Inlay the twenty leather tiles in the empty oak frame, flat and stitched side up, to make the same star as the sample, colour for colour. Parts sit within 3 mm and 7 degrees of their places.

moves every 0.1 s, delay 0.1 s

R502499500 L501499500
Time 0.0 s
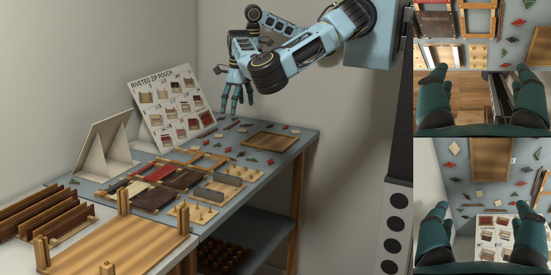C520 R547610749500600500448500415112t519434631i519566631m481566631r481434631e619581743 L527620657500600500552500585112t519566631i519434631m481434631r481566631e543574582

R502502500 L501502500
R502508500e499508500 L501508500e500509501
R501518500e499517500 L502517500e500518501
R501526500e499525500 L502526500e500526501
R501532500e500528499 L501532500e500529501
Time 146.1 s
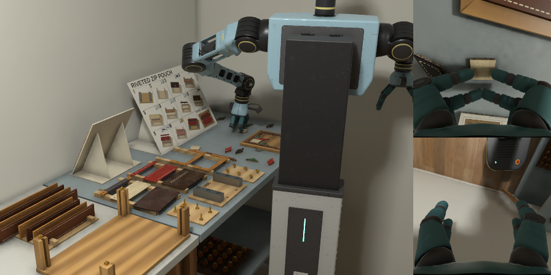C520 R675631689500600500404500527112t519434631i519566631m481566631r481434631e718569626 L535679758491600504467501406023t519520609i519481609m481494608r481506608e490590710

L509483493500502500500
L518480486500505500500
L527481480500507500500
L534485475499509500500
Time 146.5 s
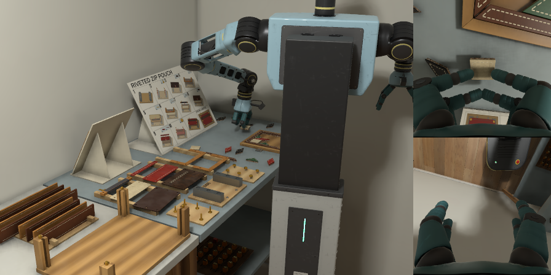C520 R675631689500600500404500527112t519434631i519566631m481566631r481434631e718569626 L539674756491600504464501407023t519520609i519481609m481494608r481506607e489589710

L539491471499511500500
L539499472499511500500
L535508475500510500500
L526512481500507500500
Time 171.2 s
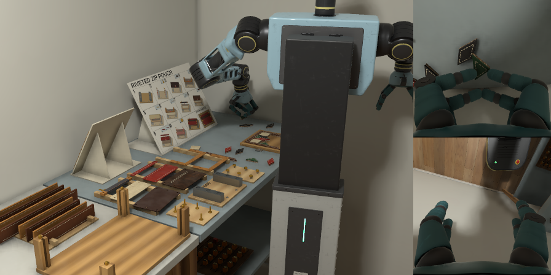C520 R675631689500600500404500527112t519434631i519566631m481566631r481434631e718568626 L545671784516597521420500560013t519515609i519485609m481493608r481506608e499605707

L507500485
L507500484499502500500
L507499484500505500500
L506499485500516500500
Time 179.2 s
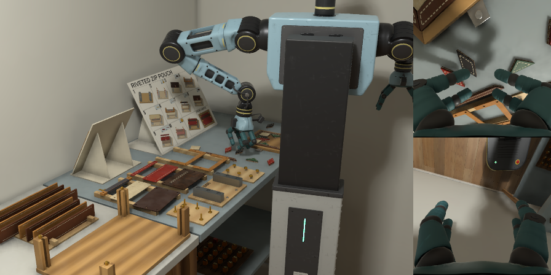C520 R675631689500600500404500527112t519434631i519566631m481566631r481434631e718569626 L532674691492600496547501412033t519525609i519475609m481475609r481524609e473576691

hold
L499500498500499500500
hold
hold
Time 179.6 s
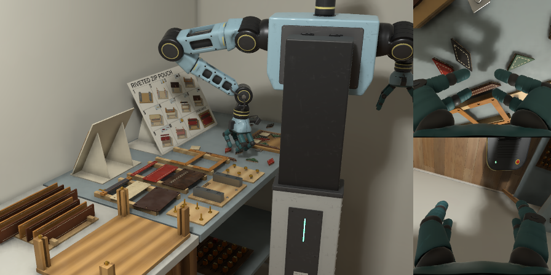C520 R675631689500600500404500527112t519434631i519566631m481566631r481434631e718569626 L530674688492600496551500414033t519525609i519475609m481475609r481524609e473574690

hold
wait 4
L500500500500499500500
L500500501500494500500
L501500503500486500500
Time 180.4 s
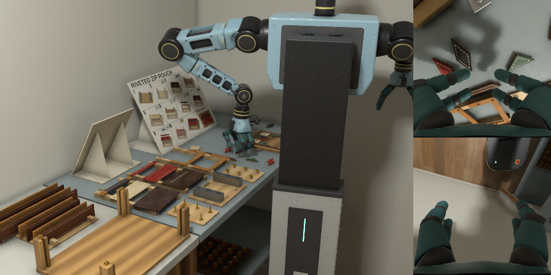C520 R675631689500600500404500527112t519434631i519566631m481566631r481434631e718569626 L530674688492600496552500415033t519525609i519475609m481475609r481524609e473575690

L501500506500476500500
L502500508500468499500
L502499510500461499500
L503499510500457500500
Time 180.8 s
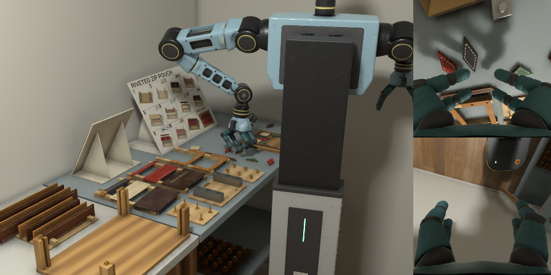C520 R675631689500600500404500527112t519434631i519566631m481566631r481434631e718569626 L531674691495600493578500437033t519525609i519475609m481475609r481524609e473574691

L502500510500461500500
L502500508500467500500
L501500505500477500500
L500499503500486500500
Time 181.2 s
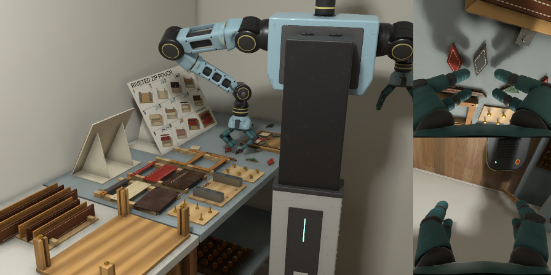C520 R675631689500600500404500527112t519434631i519566631m481566631r481434631e718569626 L532674694498600491596500471033t519525609i519475609m481475609r481524609e473573691

L500500501500493500500
hold
L500500499
hold
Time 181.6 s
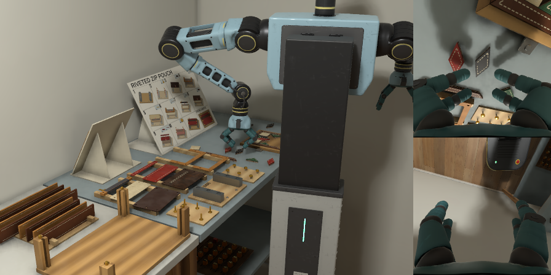C520 R675631689500600500404500527112t519434631i519566631m481566631r481434631e718569626 L532674695498600491598500480033t519525609i519475609m481475609r481524609e473573691

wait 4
L500503499t500499499i500502499m500502499r500498499
L500507499t500497499i500505498m500505498r500495498
L500510498t500499500i500502500m500502500r500498500
L500512498t500497499i500503499m500504499r500496499
L500511499t500499500i500501500m500500501r500499500
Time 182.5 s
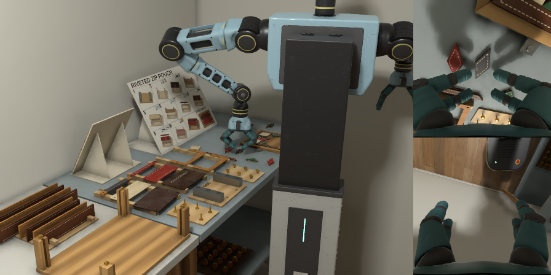C520 R675631689500600500404500527112t519434631i519566631m481566631r481434631e718569626 L532676694498600491598500480028t519523608i519478608m481478608r481521608e473575691

L499509499t500497499i500504499m500503499r500497499
L499506499t500500501i500500501m500499501r500501501
L500504499i500499501
L500502499
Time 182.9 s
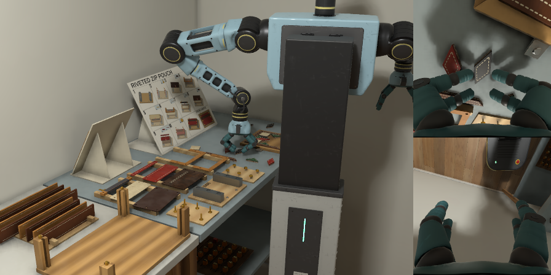C520 R675631689500600500404500527112t519434631i519566631m481566631r481434631e718569626 L532680694498600491598500480024t519521608i519480608m481480608r481520608e474577692

hold
hold
Lt500495500i500505500m500505500r500495500
hold
Lt500495500i500505500
